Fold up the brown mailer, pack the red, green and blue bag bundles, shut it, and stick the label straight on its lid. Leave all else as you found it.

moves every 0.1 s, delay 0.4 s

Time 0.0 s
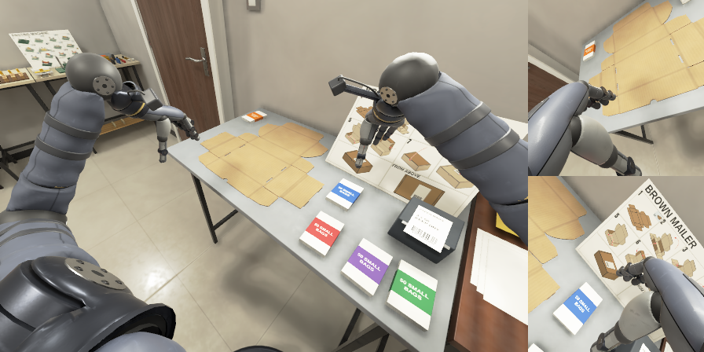C542 R568572353500600500545500589096t515488623i521606624m504606625r487607622l472604602e604558275 L449574359500600500455500411096t515512623i521394624m504394625r487393622l472396602e394581301 E527542

hold
R500498500 L500498500
R500493500e500493500 L500493500e500493500
R500487500e500487500 L500487500e500487500
R500481499e500481500 L500481499e500481500
R500476499e500478500 L500476499e499476501
R500475500e499477501 L500475500e499475501
R500478500e499479500 L500478500e500478501
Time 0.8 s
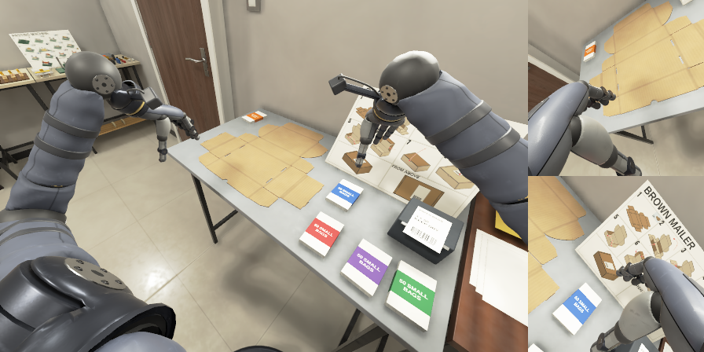C542 R568571353500600500545500589096t515488623i521606624m504606625r487607622l472604602e604558275 L449573359500600500455500411096t515512623i521394624m504394625r487393622l472396602e394582301 E527542

R500480500e500481500 L500480500e500480500
R500480500e500480500 L500480500e500480500
R500481499e500481500 L500480500e500481500
R500480499e500481500 L500480499e500481500
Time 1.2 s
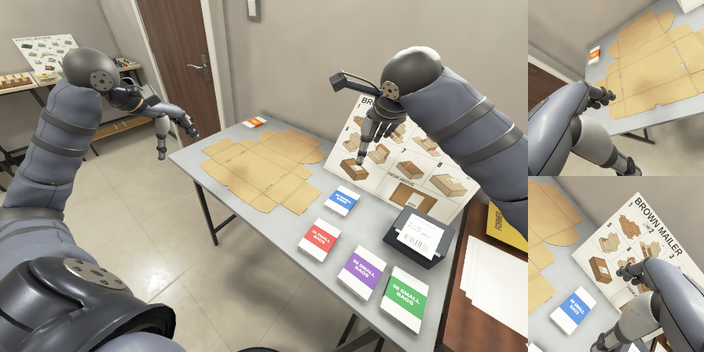C542 R568570353500600500545500589096t515488623i521606624m504606625r487607622l472604602e604558275 L449572359500600500455500411096t515512623i521394624m504394625r487393622l472396602e394580301 E527542

R500481500e500481500 L500481500e500481500
R500481500e500480500 L500481500e500481500
R500482500e500481500 L500482500e500482500
R501482500e500482500 L500482500e500482500
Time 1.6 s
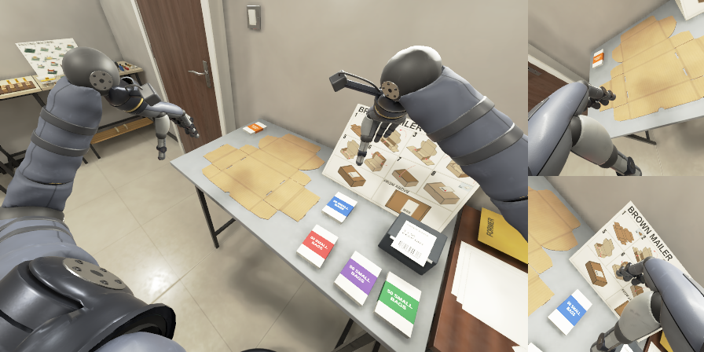C542 R568570353500600500545500589096t515488623i521606624m504606625r487607622l472604602e604558275 L449571359500600500455500411096t515512623i521394624m504394625r487393622l472396602e394580301 E527542

R501482500e500483500 L501482500e500482500
R500482500e500482500 L501482499e501482500
R500481499e500480500 L500480499e501481500
R500482499e501481499 L500482500e501482499
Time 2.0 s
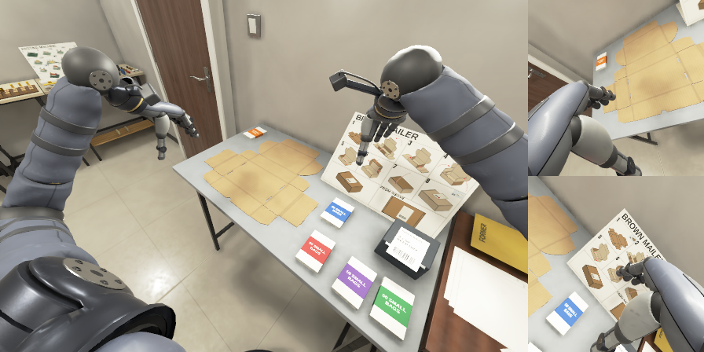C542 R568569353500600500545500589096t515488623i521606624m504606625r487607622l472604602e604557275 L449571359500600500455500411096t515512623i521394624m504394625r487393622l472396602e394580301 E527542

R500486500e501484499 L500487500e501487498
R500493500 L500493500e501494499
L500498500
hold
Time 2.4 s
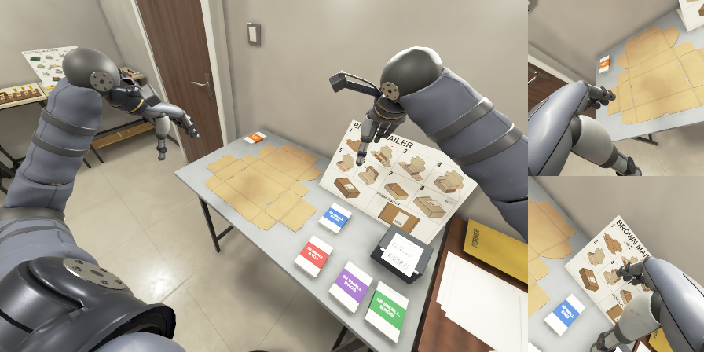C542 R568570353500600500545500589096t515488623i521606624m504606625r487607622l472604602e604558275 L449572359500600500455500411096t515512623i521394624m504394625r487393622l472396602e394581301 E527542

hold
hold
hold
B500500503
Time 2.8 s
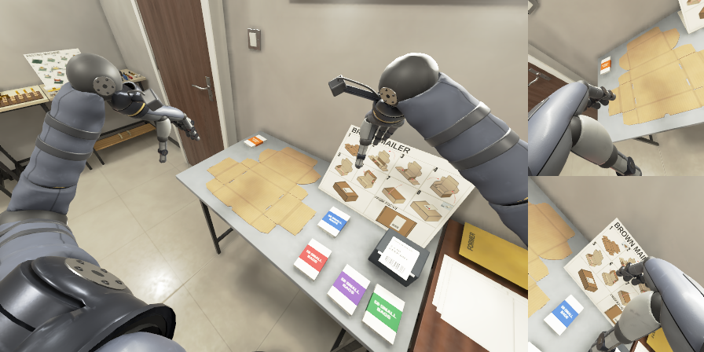C542 R568572353500600500545500589096t515488623i521606624m504606625r487607622l472604602e604558275 L449574359500600500455500411096t515512623i521394624m504394625r487393622l472396602e395581301 E527542

B500500509
B500500517
B500500526
R498500500 B500500534
L498500499 B500500542
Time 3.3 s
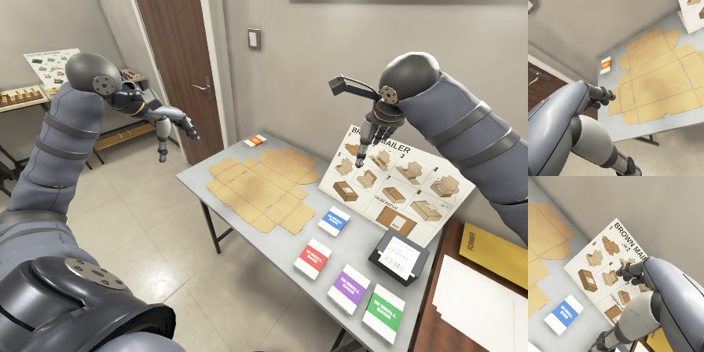C542 R568571353500600500545500589096t515488623i521606624m504606625r487607622l472604602e604558275 L449573359500600500455500411096t515512623i521394624m504394625r487393622l472396602e394581301 E527542

B500500548
R499499500 B500500555
B500500561
R499499500 B500500567
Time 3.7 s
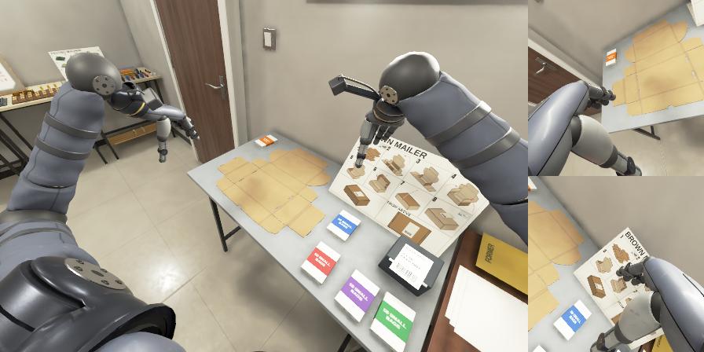C542 R568571353500600500545500589096t515488623i521606624m504606625r487607622l472604602e604558275 L449573359500600500455500411096t515512623i521394624m504394625r487393622l472396602e394581301 E527542

L499499499 B500500572
B500500576
B500500579
B500500582
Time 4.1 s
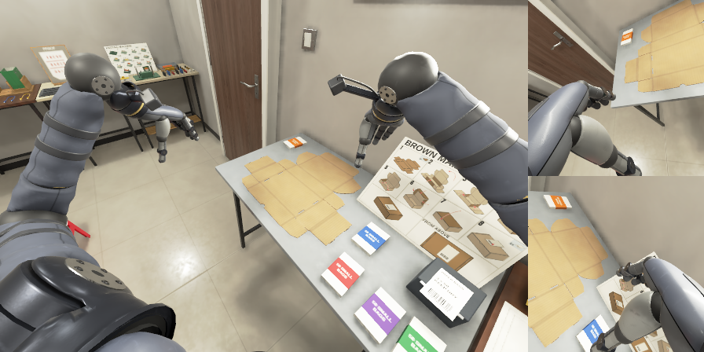C542 R567571353500600500545500589096t515488623i521606624m504606625r487607622l472604602e604558275 L448573359500600500455500411096t515512623i521394624m504394625r487393622l472396602e394581301 E527542

B500500584
B500500585
R499500500 L499500500 B500500585
B500500585
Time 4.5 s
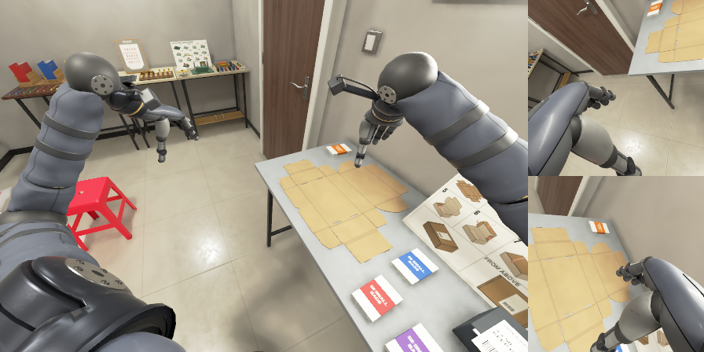C542 R567571353500600500545500589096t515488623i521606624m504606625r487607622l472604602e604558275 L448573359500600500455500411096t515512623i521394624m504394625r487393622l472396602e395581301 E527542

B500500584
B500500582
B500500578
R501499499 L501499499 B500500574
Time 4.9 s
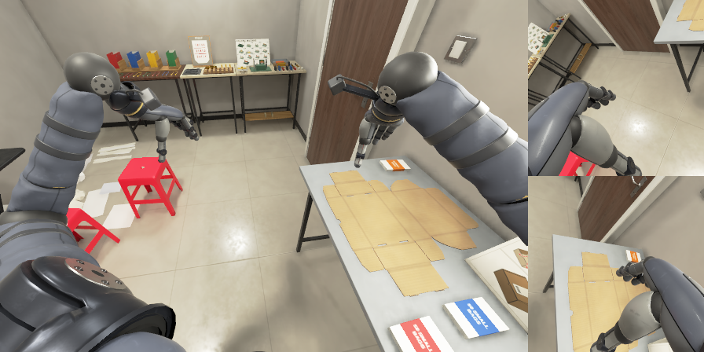C542 R567571353500600500545500589096t515488623i521606624m504606625r487607622l472604602e604558275 L448573359500600500455500411096t515512623i521394624m504394625r487393622l472396602e395582301 E527542

B500500570
B500500565
B500500559
B500500553
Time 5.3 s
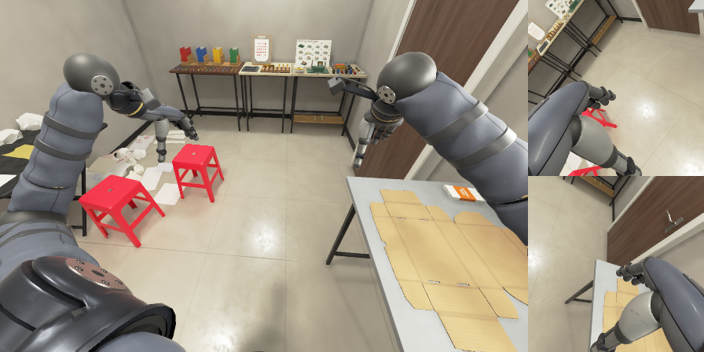C542 R567572353500600500545500589096t515488623i521606624m504606625r487607622l472604602e604558275 L448573359500600500455500411096t515512623i521394624m504394625r487393622l472396602e395582301 E527542

R501500499 B500500546
L502500500 B500500538
B500500530
R502500499 B500500523
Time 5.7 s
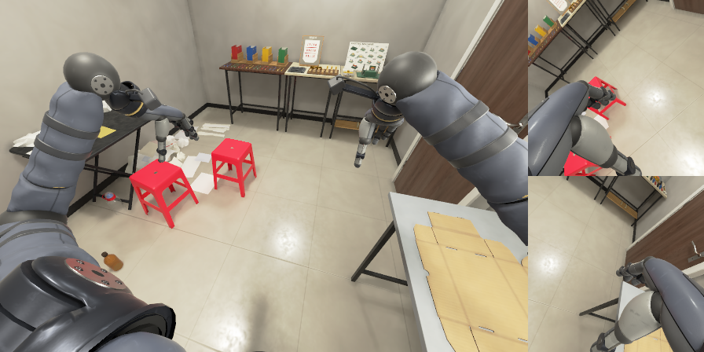C542 R567571353500600500545500589096t515488623i521606624m504606625r487607622l472604602e604558275 L448573359500600500455500411096t515512623i521394624m504394625r487393622l472396602e395581301 E527542

B500500515
R502500499 L501499500
B504500500
B510500497
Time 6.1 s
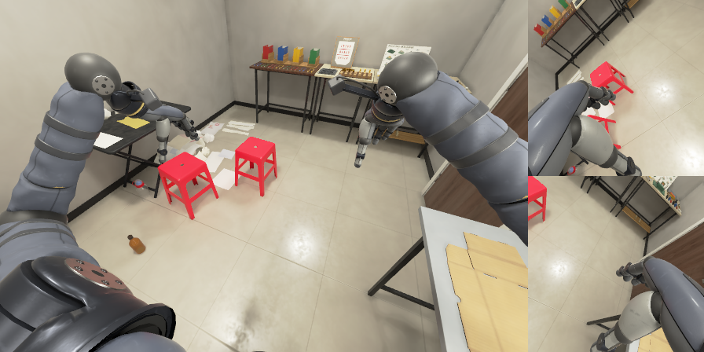C542 R567571353500600500545500589096t515488623i521606624m504606625r487607622l472604602e604558275 L449573359500600500455500411096t515512623i521394624m504394625r487393622l472396602e395581301 E527542

B519500495
B527500493
B536500492
B543500490
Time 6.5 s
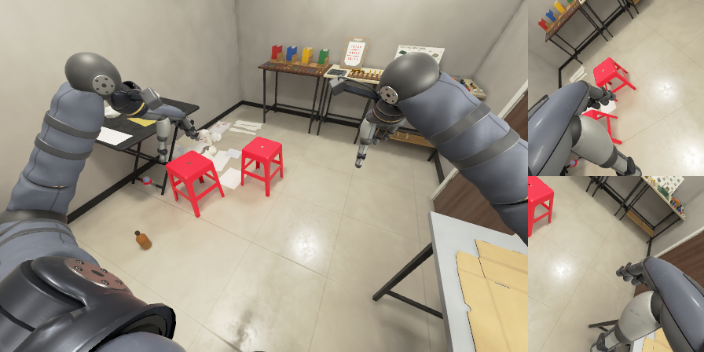C541 R568571353500600500545500589096t515488623i521606624m504606625r487607622l472604602e605558275 L449573359500600500455500411096t515512623i521394624m504394625r487393622l472396602e395581301 E527542

B549499488
B555499487
B560499487
B564499487
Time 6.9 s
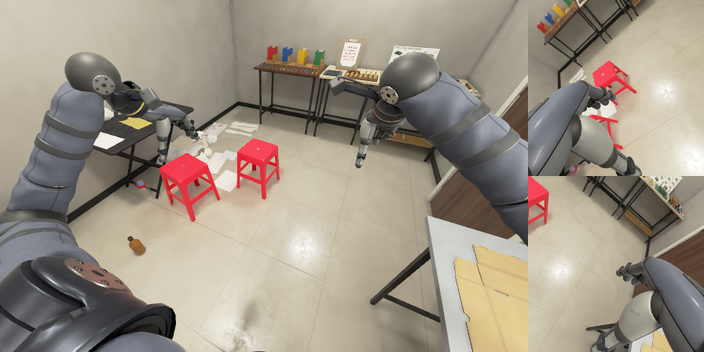C541 R568571353500600500545500589096t515488623i521606624m504606625r487607622l472604602e605558275 L449573359500600500455500411096t515512623i521394624m504394625r487393622l472396602e395581301 E527542

B568499486
B571499486
B572499485
B572499484
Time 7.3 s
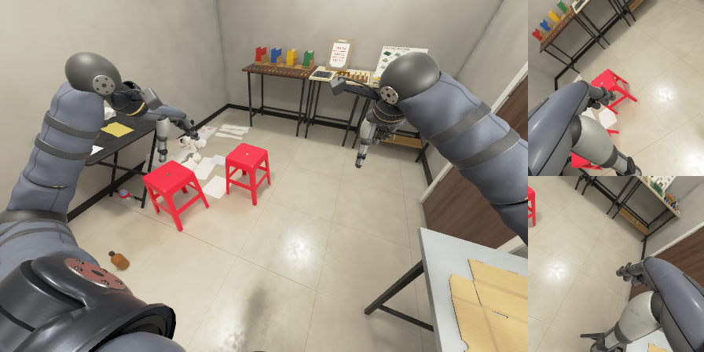C541 R568571353500600500545500589096t515488623i521606624m504606625r487607622l472604602e605558275 L449573359500600500455500411096t515512623i521394624m504394625r487393622l472396602e395581302 E527542

B572499484
B571499484
B569499485
B565499486
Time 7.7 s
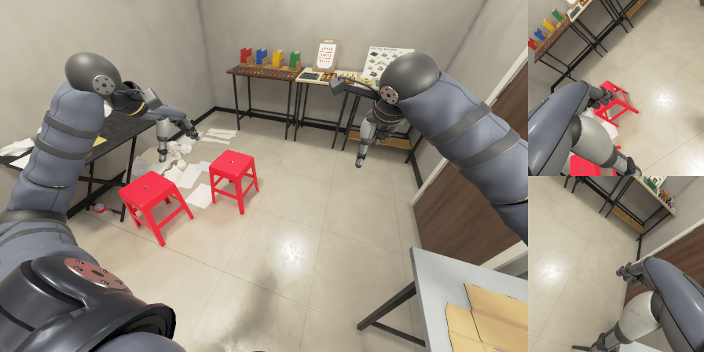C542 R568571353500600500545500589096t515488623i521606624m504606625r487607622l472604602e605558275 L449573359500600500455500411096t515512623i521394624m504394625r487393622l472396602e395581301 E527542

B561499487
B556499488
L500499498 B550499490
B543499491
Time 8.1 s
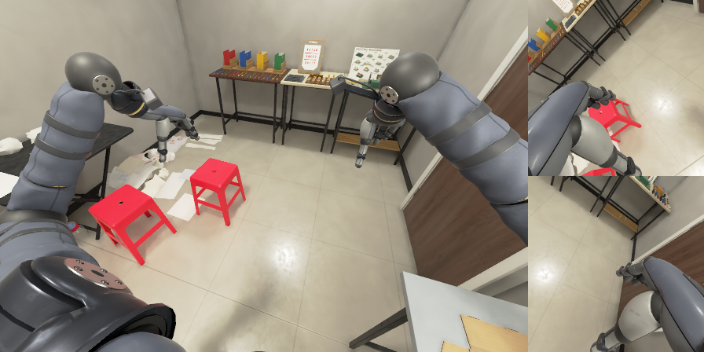C542 R568571353500600500545500589096t515488623i521606624m504606625r487607622l472604602e604558275 L449573359500600500455500411096t515512623i521394624m504394625r487393622l472396602e394581301 E527542

B536500493
B529500495
B521500496
B512500496
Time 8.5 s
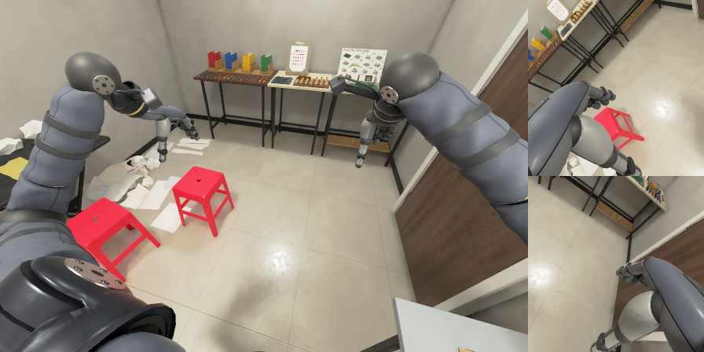C542 R568572352500600500545500589096t515488623i521606624m504606625r487607622l472604602e604558274 L449573359500600500455500411096t515512623i521394624m504394625r487393622l472396602e394581301 E527542

B504500497
B500500494
B499500488
B499500480
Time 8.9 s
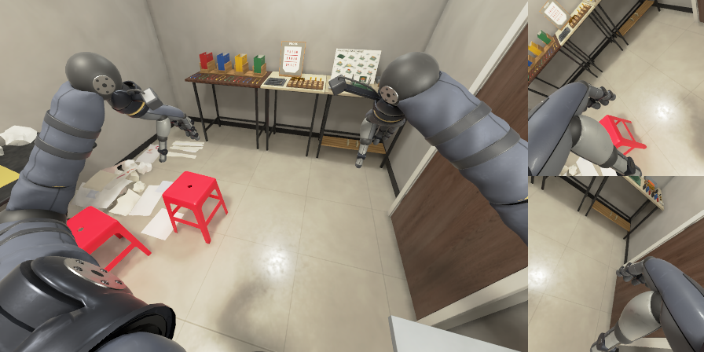C542 R568572352500600500545500589096t515488623i521606624m504606625r487607622l472604602e604558274 L449573359500600500455500411096t515512623i521394624m504394625r487393622l472396602e394581300 E527542

B498500472
B498500465
R502500499 L502499499 B498500458
R501499498 L501499499 B498500452
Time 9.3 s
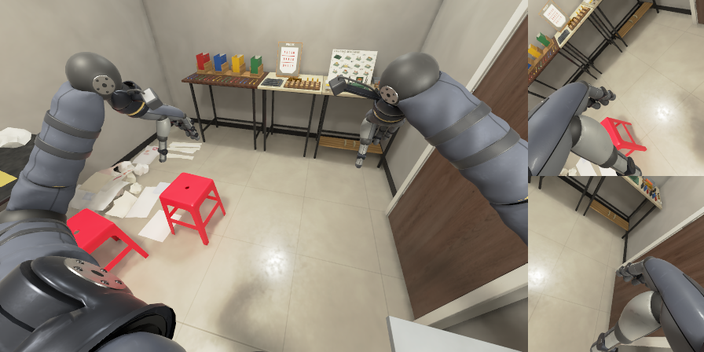C541 R568571353500600500545500589096t515488623i521606624m504606625r487607622l472604602e605558275 L449573359500600500455500411096t515512623i521394624m504394625r487393622l472396602e395581301 E527542

B497500446
L501500500 B497500440
R501500500 B497500435
B496500430
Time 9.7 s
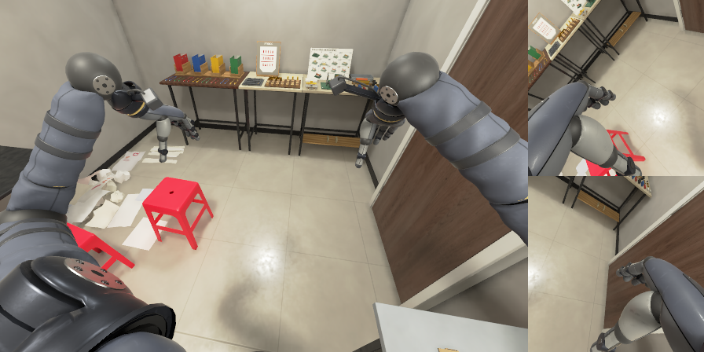C542 R568571353500600500545500589096t515488623i521606624m504606625r487607622l472604602e605558275 L449573359500600500455500411096t515512623i521394624m504394625r487393622l472396602e395581301 E527542

R501500499 B496500426
R501499498 B496500422
L501500500 B496500419
L501500500 B496500417
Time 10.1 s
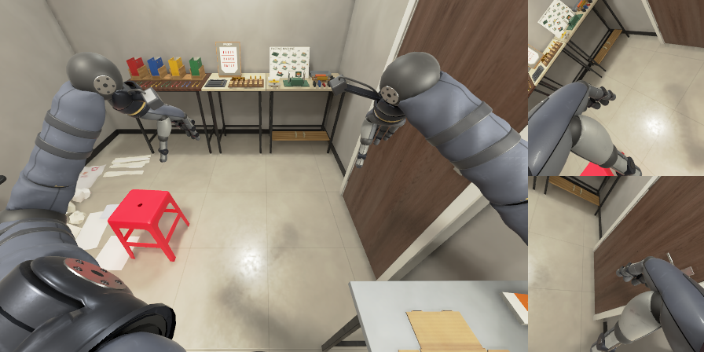C542 R568571352500600500545500589096t515488623i521606624m504606625r487607622l472604602e605558275 L449573359500600500455500411096t515512623i521394624m504394625r487393622l472396602e395581301 E527542

B496500415
B495500414
B495500413
B495500413
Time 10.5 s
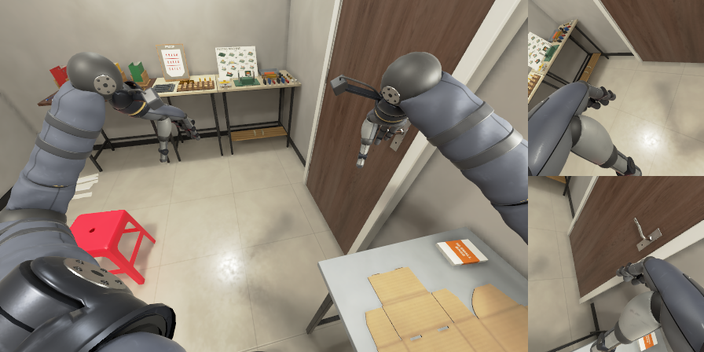C542 R568571352500600500545500589096t515488623i521606624m504606625r487607622l472604602e605558274 L449573359500600500455500411096t515512623i521394624m504394625r487393622l472396602e394581301 E527542

B496500414
B496500416
B496500418
B495500421
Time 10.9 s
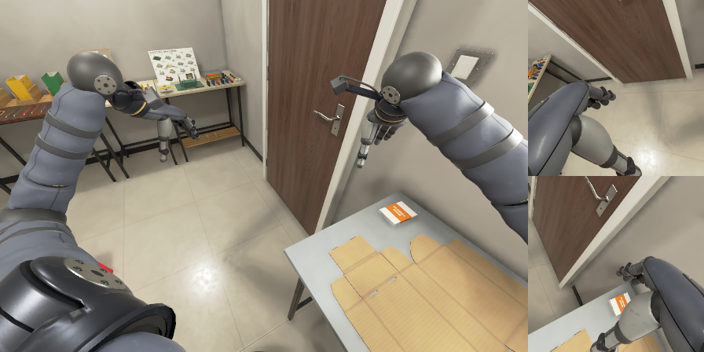C542 R568571352500600500545500589096t515488623i521606624m504606625r487607622l472604602e605558274 L449573359500600500455500411096t515512623i521394624m504394625r487393622l472396602e394580301 E527542

B496500425
B496500429
B497500434
B497500439
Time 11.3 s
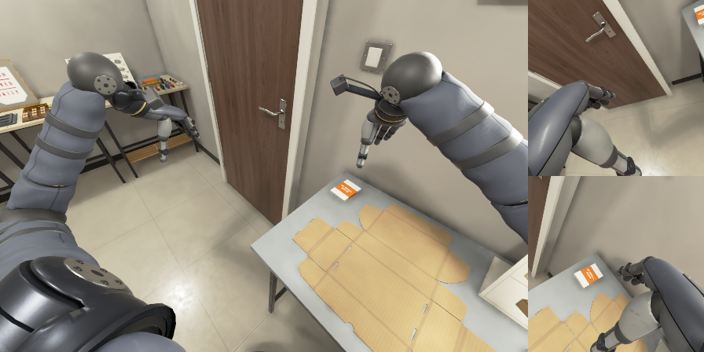C542 R568571352500600500545500589096t515488623i521606624m504606625r487607622l472604602e605558274 L449573359500600500455500411096t515512623i521394624m504394625r487393622l472396602e394580301 E527542

R499500500 B497500445
R499500500 B497500452
L499500499 B497500458
R499500500 L498500499 B498500465
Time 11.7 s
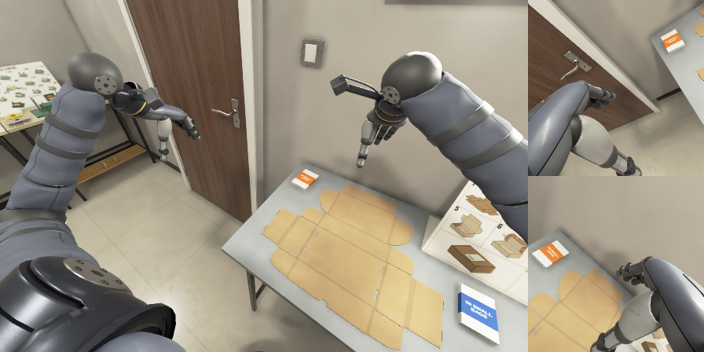C542 R568571352500600500545500589096t515488623i521606624m504606625r487607622l472604602e605558275 L449573359500600500455500411096t515512623i521394624m504394625r487393622l472396602e394580301 E527542

B498500472
R499500501 B499500480
B499500487
R498499500 L499500500
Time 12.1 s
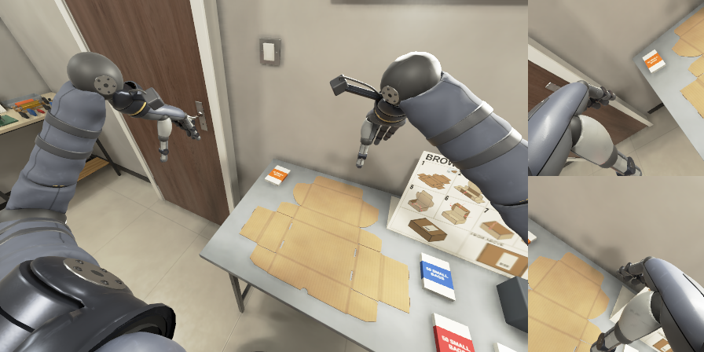C542 R568571352500600500545500589096t515488623i521606624m504606625r487607622l472604602e605558275 L449573359500600500455500411096t515512623i521394624m504394625r487393622l472396602e394581301 E527542

hold
hold
hold
R501500500
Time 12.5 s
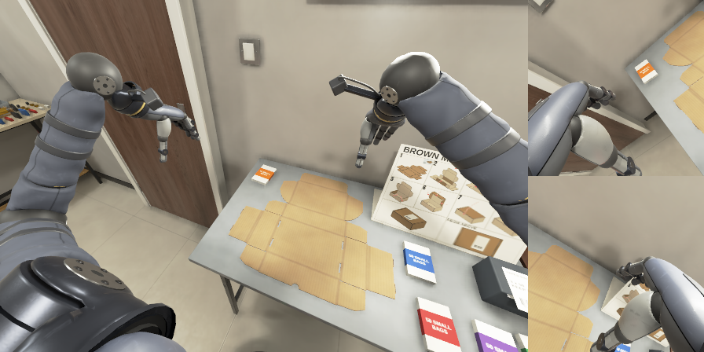C542 R568571353500600500545500589096t515488623i521606624m504606625r487607622l472604602e604558275 L449573359500600500455500411096t515512623i521394624m504394625r487393622l472396602e394581301 E527542

L500499499
hold
hold
L500500500
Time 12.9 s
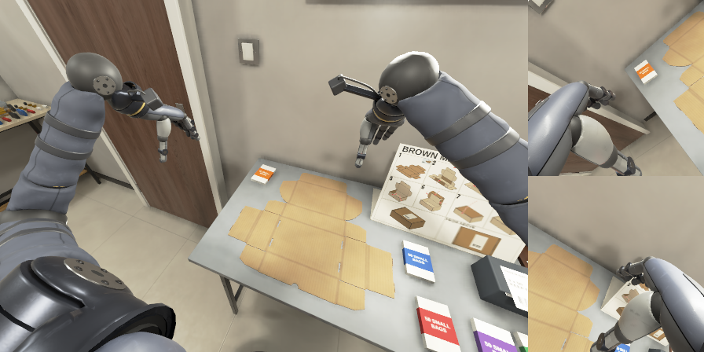C542 R568571353500600500545500589096t515488623i521606624m504606625r487607622l472604602e604558275 L449573359500600500455500411096t515512623i521394624m504394625r487393622l472396602e395581301 E527542

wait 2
E493503
E471511
E439522
E409533
E394539
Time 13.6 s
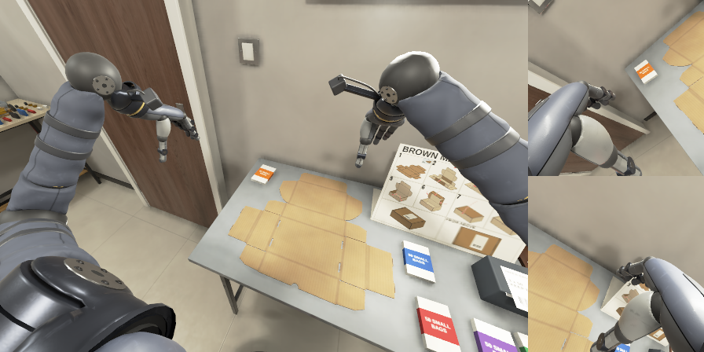C542 R568571353500600500545500589096t515488623i521606624m504606625r487607622l472604602e604558275 L449573359500600500455500411096t515512623i521394624m504394625r487393622l472396602e394581301 E527542

E399537
E424527
hold
hold
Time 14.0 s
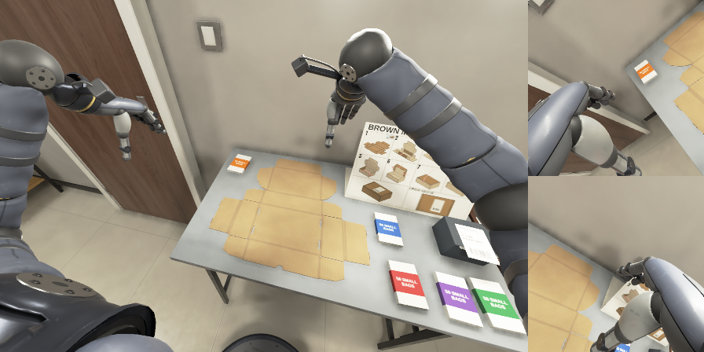C546 R542570363500600500527500596096t515488623i521606624m504606625r487607622l472604602e593556294 L424572346500600500474500404096t515512623i521394624m504394625r487393622l472396602e382579278 E516546

hold
hold
hold
hold
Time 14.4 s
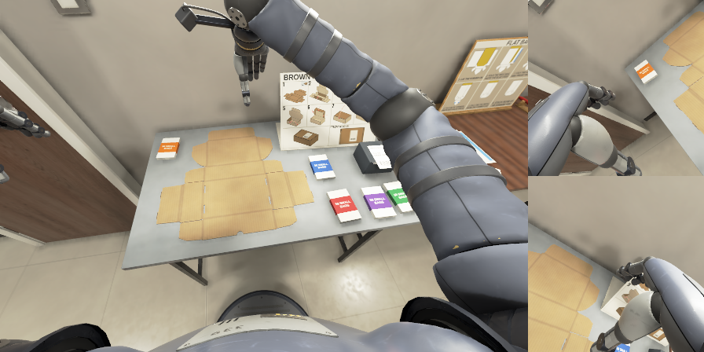C553 R492567369500600500491500600096t515488623i521606624m504606625r487607622l472604602e564553322 L387569311500600500509500400096t515512623i521394624m504394625r487393622l472396602e372577233 E495554

hold
Rm500499500
Ri498500500m500485500r500492501l500499501
Ri496500500m500453485r500462496l502480507
Ri495500500m501445465r502437471l505448498
Rm502458453r502446450l507437471
Ri498500500m502482464r502473451l505458452
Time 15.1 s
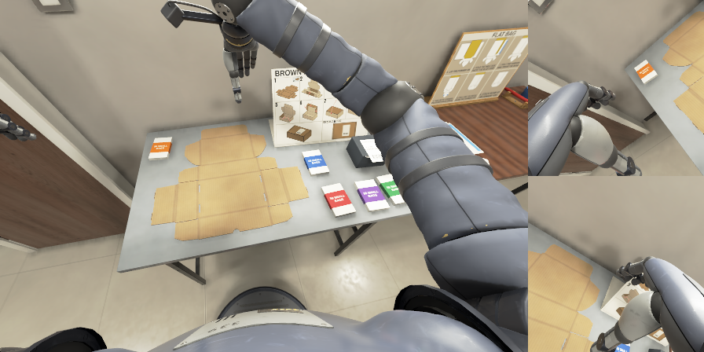C554 R489567368500600500489500599096t515488623i521606624m504605625r487607622l472604602e562553323 L386569308500600500511500401096t515512623i521394624m504394625r487393622l472396602e372576230 E494554

Rr501495472l502486464
Rl500500482
hold
R503508501500496500500t500508501i500492501m500500499r500500499l501501496e509503500 L508507503500504500500t500496501i500505501m500505500r500505500l500503502e499498495
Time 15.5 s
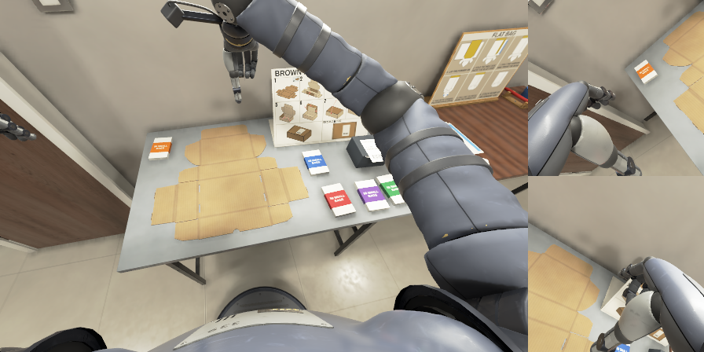C554 R489567368500600500489500599073t515488623i516604624m505546585r489541584l478543589e562553323 L386569308500600500511500401096t515512623i521394624m504394625r487393622l472396602e372576230 E494554

R508523503500489500500t500512501i500489501e522512498 L523520509500511500500e499497492
R514535504501483501500t500513501i500488501e531522496 L535530514499516500500i500505501m500505500r500505500l500503502e501503498
R515538505501481501500t500511497i499487491 L539533516499517501500t500495501m500501500r500503500l500503501e502507503
R515538505501481501500t500511491i500486486 L539533516500517500500t500489502i500505501m500501500
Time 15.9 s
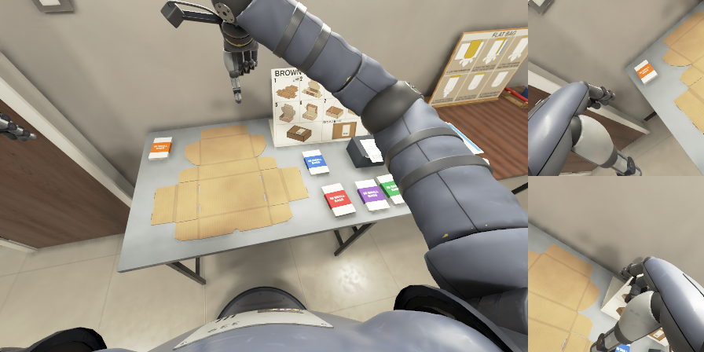C554 R489567368500600500488500599072t515488623i516605624m506544575r490540567l478538561e562553323 L386569308500600500511500401096t515512623i521395624m504394625r487393622l472396602e372576230 E494554

R513537505500481501500t501513483i501488483 L537533515500518500500t500496501i500501500m500501500
R513537504500481501500t501510485i501495491 L536533515500518500500t500493501i500504500m500503500
R513537505501482501500t500504492i501497496 L536533515500517500500t500505499i500498499m500501500l501501501
R514538505501482501500t499504497i500497499 L538533516500517500500
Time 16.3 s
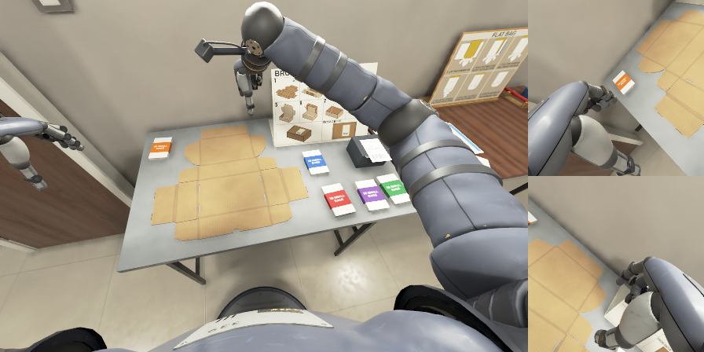C554 R493581370499600501465499594046t515504623i515586621m506544574r490540566l479539560e572560322 L400581314499600499489499401091t515506625i521400626m504399625r488399622l472401605e372577229 E494554

R514538505501482501500t499501501i500498499r500500499 L538532516500518500500
R514538505501481501500t500508498i501492497m500500497r500500497l500500498 L537532516500518500500l500499500
R514537505501481501500t500500499i500499499m500499500r500501500l500499500 L537533515500517500500
R514537505500481501500t501506498i501495499m500500499r500501499l500500499 L537533515500517500500
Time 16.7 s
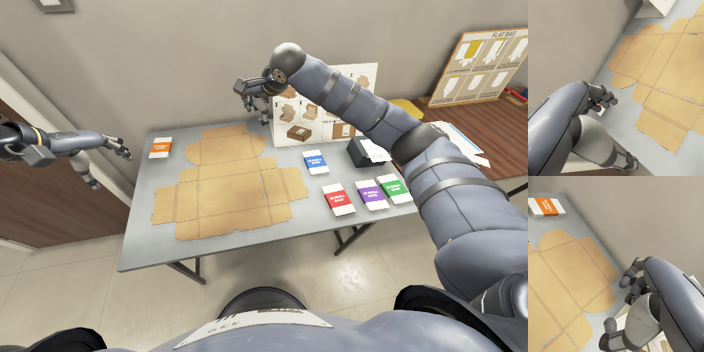C554 R499597372498600502441498580030t516516608i516577608m506544574r490540566l479539560e583571318 L415595321499600498464498407085t515502625i521403625m504401625r488400622l472401605e374581235 E494554

R514537505500482501500t500498500i499504502m500500502r500500501l500500501 L537533515500517500500
R513537504501482501500 L537532515500517500500
R513537504501481501500m500500501 L537533515500517500500
R513537505501481501500i500501500 L536533515500518500500
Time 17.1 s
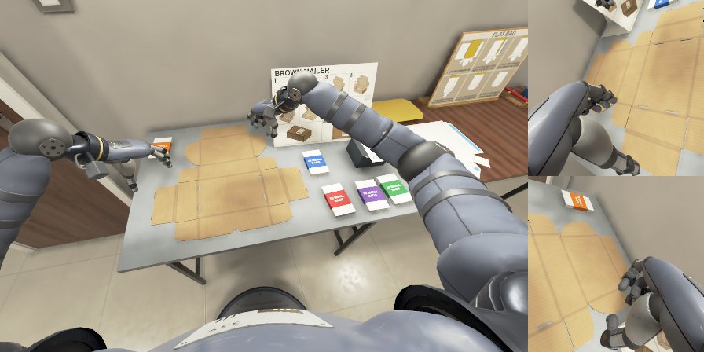C554 R505613374496600502421496561023t516520606i517572606m506543573r490540565l479539559e589578313 L431609327498600498441497419090t515506625i521401625m504401625r488400622l473402606e381591245 E494554

R513538505501481501500 L537532515500518500500
R512537505501482501500 L537532515500517500500
R510535504501484500500 L537533515500517500500
R506531504501489500500 L529533511500514500500
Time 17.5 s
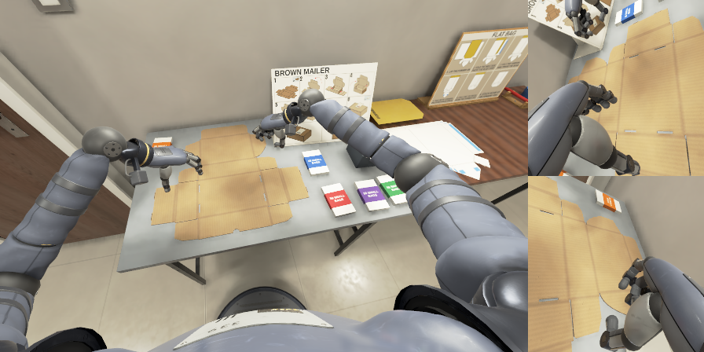C554 R510629376494600501408495538026t516519607i516576608m506544574r490540566l479539559e589584310 L447624334497600498422496437090t515506625i521401625m504401625r488400622l473402606e390600256 E494554

R501527505501494500500 L516532506500508500500
R498520503 L505524502
R498509501 L501512500
hold
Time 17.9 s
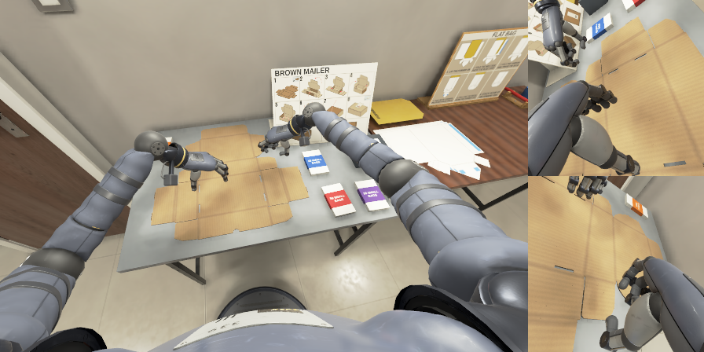C554 R515644378493600500401493514026t516519607i516575608m506543574r490540566l479539559e583589310 L462638341496600498409496459090t515506625i521401625m504401625r488400622l473402606e402605266 E494554

hold
hold
hold
R499506501 L499507500
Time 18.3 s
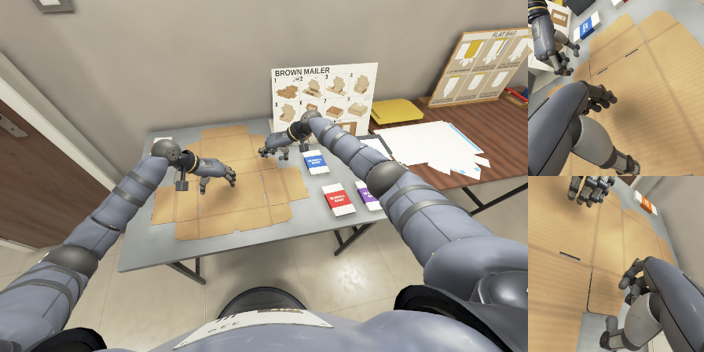C554 R515651380493600501401493511026t516519607i516575608m506543574r490540566l479539559e577591311 L465646342496600498407496463090t515506625i521401625m504401625r488400622l473402606e407608268 E494554

R499513501 L499514501
R499517501 L500517501
R499515502 L500515502
R500510501 L500510501
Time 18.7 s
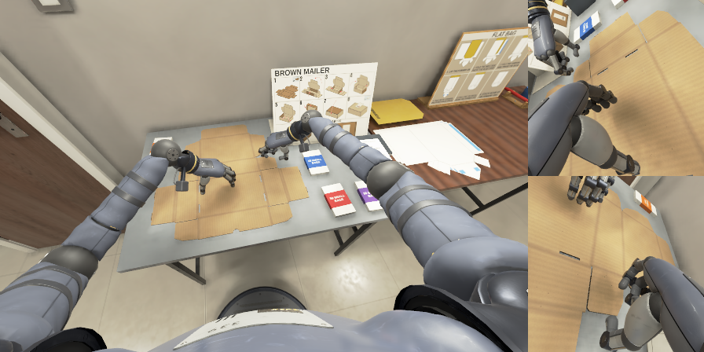C554 R515651380493600501401493511026t516519607i516575608m506543574r490540566l479539559e577591311 L465646342496600499407496463090t515506625i521401625m504401625r488400622l473402606e407608268 E494554

hold
hold
Lm499499501
hold
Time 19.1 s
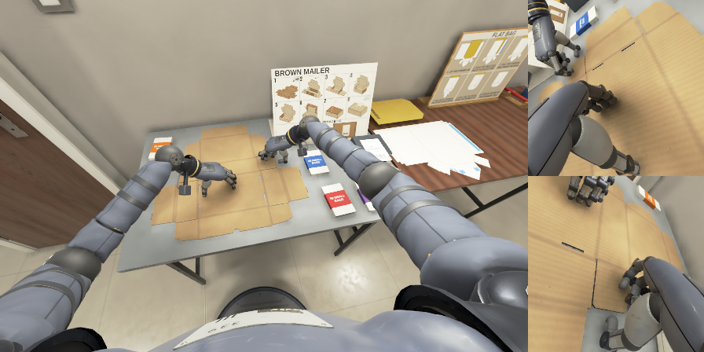C554 R514657381493600501401493511026t516519606i516575607m506543574r490540566l479539559e572592311 L465652343497600499407497463089t515506625i521401625m505402625r488400622l473402606e408609267 E494554

R500503500t501499500 L499509500m499498502
R499502500 L499512500
R496502500 L499515500m498497502
R493502500e499498502 L499517499
R492502500e498498502 L498517499
